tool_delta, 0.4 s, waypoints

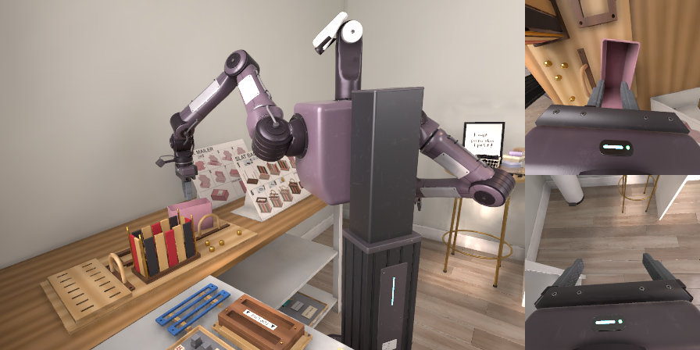R 609 548 1294, 40 73 55, 81 0 -59, 110. L -310 385 1119, -1 100 0, -49 0 87, 30. Base. Camera 542, -2 27 96, 100 6 0

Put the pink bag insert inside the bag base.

R500500499 L494505508500500500500 B500500500
